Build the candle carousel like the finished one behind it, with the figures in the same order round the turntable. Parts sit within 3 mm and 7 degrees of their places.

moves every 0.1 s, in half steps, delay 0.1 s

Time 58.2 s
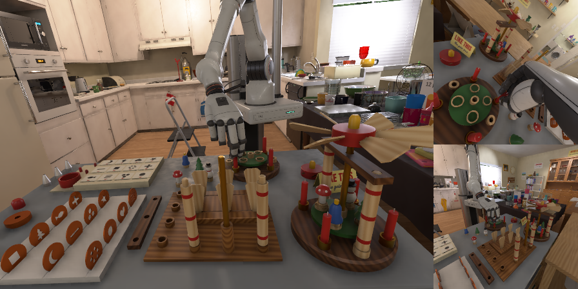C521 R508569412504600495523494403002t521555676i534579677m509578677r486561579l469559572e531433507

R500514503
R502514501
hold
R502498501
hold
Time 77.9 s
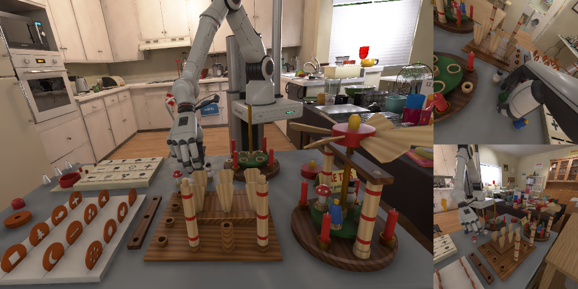C521 R476584424514599498482500402040t521536676i534597678m509597678r486557594l470555585e515441505

hold
hold
Rt500506500i500495500m500495500
hold
Ri500495500m500495500
Rt500504500i500495500m500495500
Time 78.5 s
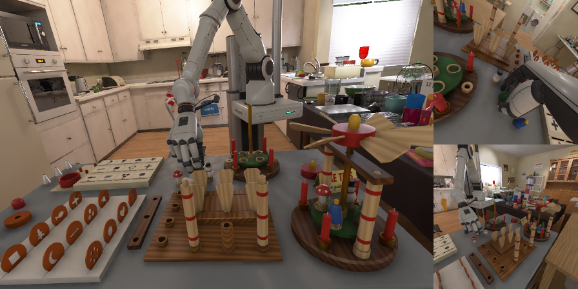C521 R476584424514599498482500402029t521541676i534592678m509592678r486557594l470555585e515441505

Rt500504500i500495500m500495500
Ri500495500m500495500
Rt500504500i500495500m500495500
Rt500501500i500495500m500499500
Rt500499500i500495500
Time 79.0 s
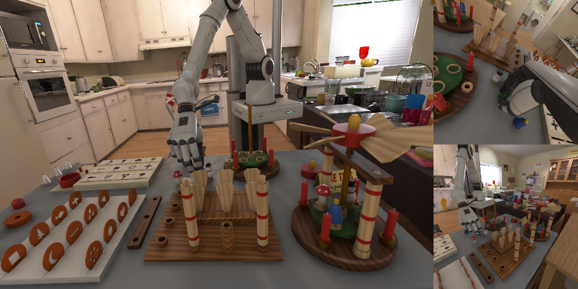C521 R476584424514599498482500402020t522545677i534585678m509586679r486557594l470555585e515441505

Rt500503499i500499499m500497499
Rt500508498i499498499m500495498r500501497l500501497
Ri499499499m500496499r500500496l501501496
R502488501498502499500r500500496
R502468501498504496500t501508498i500497499r500500496l501501496
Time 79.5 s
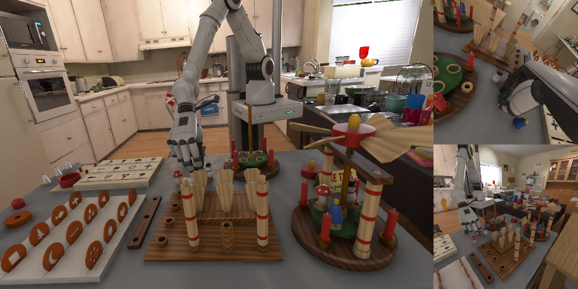C521 R477583424514599497481500402019t521545676i533585678m509586678r486557590l470556581e515440505

R500444503499512489500m500496498r500500496
R502424504499524477500r500500496l501501497
R508418507502534467500t501508498m500495498r500501496l500501497
R512422511507538461500t500509498i499496499r499501496l500501497
R519430512513538458500t500510498r499501496l500501497
